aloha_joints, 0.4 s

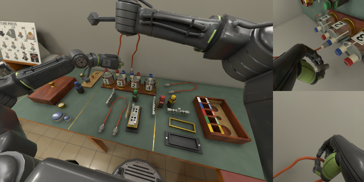R joints 116 -3 -88 76 36 -69 81, 590 169 411, 69 17 -71, 69 15 71, 0, tips 17 33 108, 19 51 109, 7 45 63, -10 43 56, -22 42 51. L joints 86 69 -79 107 88 -30 -83, 593 256 228, 94 5 -34, 1 98 18, 16, tips 15 -30 124, 24 -60 125, 6 -63 125, -10 -40 63, -21 -39 57. Torso joints 318. Base. Head 13 45. Camera 102 21 509, 69 15 -71, 22 -98 0
[1.499, 1.197, -1.374, 1.865, 1.528, -0.521, -1.451, 0.17, 0.015, -0.030, 0.124, 0.024, -0.060, 0.125, 0.006, -0.063, 0.125, -0.010, -0.040, 0.063, -0.021, -0.039, 0.057, 2.023, -0.055, -1.534, 1.331, 0.626, -1.209, 1.410, 0.00, 0.017, 0.033, 0.108, 0.019, 0.051, 0.109, 0.007, 0.045, 0.063, -0.010, 0.043, 0.056, -0.022, 0.042, 0.051, 0.318, 0.000, 0.000, 0.000, 0.219, 0.785]

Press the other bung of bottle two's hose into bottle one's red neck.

[1.499, 1.197, -1.374, 1.866, 1.527, -0.521, -1.450, 0.02, 0.018, -0.054, 0.116, 0.022, -0.047, 0.120, 0.005, -0.052, 0.120, -0.010, -0.040, 0.060, -0.021, -0.040, 0.054, 2.023, -0.055, -1.533, 1.332, 0.627, -1.210, 1.410, 0.08, 0.017, 0.028, 0.107, 0.018, 0.064, 0.108, 0.007, 0.044, 0.069, -0.010, 0.041, 0.062, -0.021, 0.040, 0.056, 0.318, 0.000, 0.000, 0.000, 0.216, 0.785]
